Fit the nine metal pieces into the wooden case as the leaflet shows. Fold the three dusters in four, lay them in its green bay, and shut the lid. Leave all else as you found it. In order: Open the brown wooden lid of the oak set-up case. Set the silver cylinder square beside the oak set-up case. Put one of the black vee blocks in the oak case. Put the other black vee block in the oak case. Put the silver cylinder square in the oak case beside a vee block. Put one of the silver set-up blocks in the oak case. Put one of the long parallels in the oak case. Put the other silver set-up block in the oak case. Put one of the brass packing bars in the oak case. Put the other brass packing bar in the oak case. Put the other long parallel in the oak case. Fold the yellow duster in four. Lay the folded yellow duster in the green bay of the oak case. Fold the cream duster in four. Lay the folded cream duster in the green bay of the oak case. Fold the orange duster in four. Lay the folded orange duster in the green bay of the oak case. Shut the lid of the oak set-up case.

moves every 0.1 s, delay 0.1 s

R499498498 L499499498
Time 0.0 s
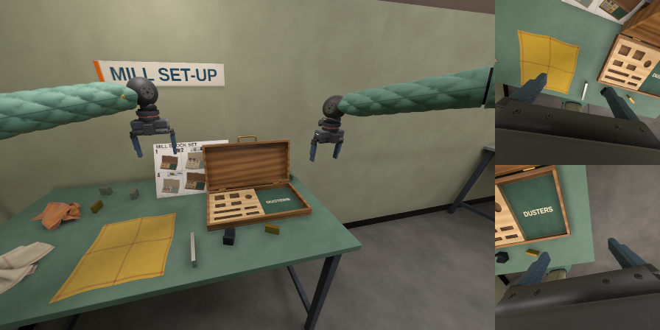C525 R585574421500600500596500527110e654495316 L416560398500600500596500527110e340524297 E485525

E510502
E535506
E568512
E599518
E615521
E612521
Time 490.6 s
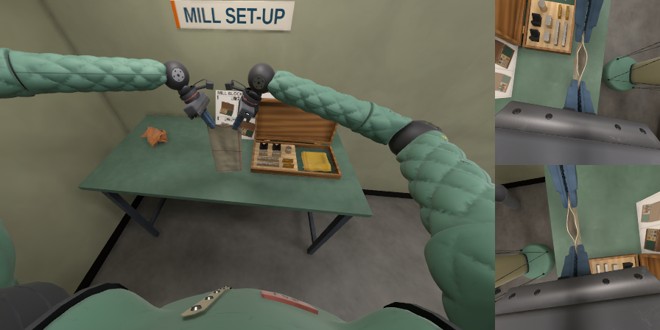C547 R487601395455589505502495600003e626579346 L466601397546589496482505402003e341528324 E503547

R530483505499500500500 L530483505e524493524
R539479506 L539480505e531488528
R540480505499500501500 L540481504499500500500e531490527
R538482504499500501500 L539482504e531492526
R538484503498500500500 L538484503499500500500e533495527
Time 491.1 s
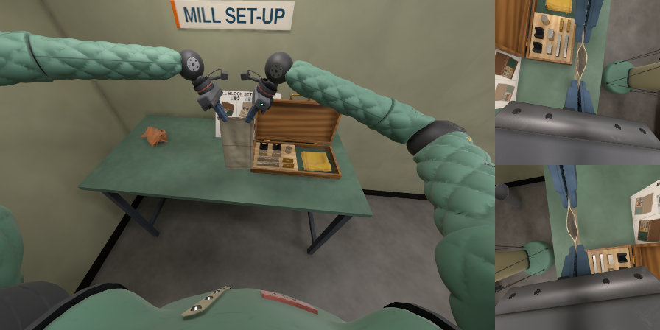C547 R502594398454589504502497600003e635576341 L481594400546589494482503402003e350523332 E503547

R537487502 L538486502e534495526
R539489502 L539489502e534495525
R540492501 L540492501e536496525
R541494501 L541494500e536498524
R542496500 L542496500e538499524
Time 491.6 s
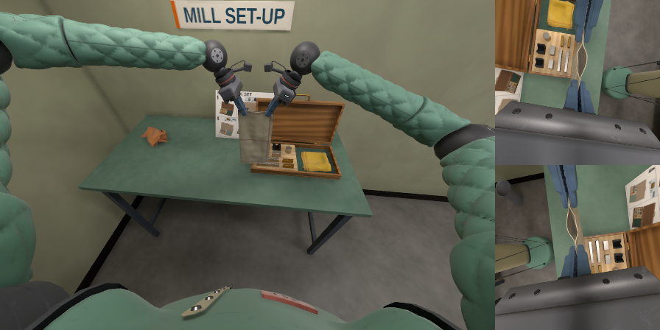C547 R522588400455589503502498600003e647572333 L501588402546589493481502402003e365518343 E503547

R542497499 L541497500e538500523
R540498499 L540498499e538501522
R540497499 L540498499e538502521
R539498499 L540498499e539503520
R539498499 L539497500e539504519
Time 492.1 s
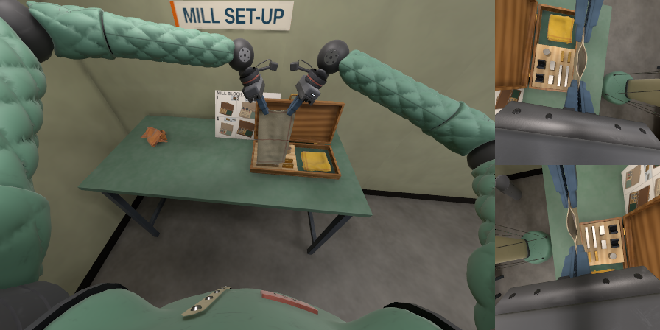C547 R543588400454589503502498600003e659572321 L522588402545589493481502402003e381514352 E503547

R539498500 L539497499e540504518
R539497500 L539498499e541505517
R539497499 L539498499e541506516
R539497499 L539498500e542506515
R540498499 L539498499e543507514
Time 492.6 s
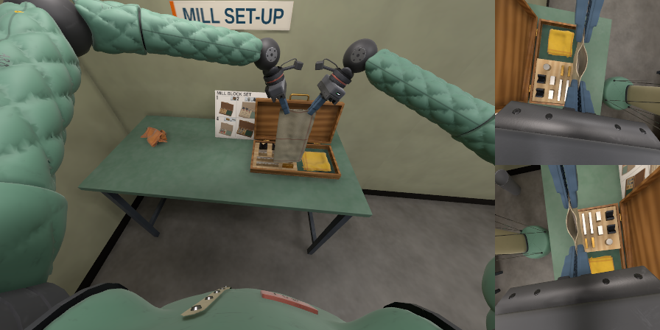C547 R566587401454589503502498600003e671570306 L545588403545589493481502402003e403513361 E503547

R539500499 L538499499e543509513
R539500500 L539500499e544509512
R538501500 L539501500e543510511
R538502499 L539502500e544512510
R539503499 L539504500e545514509
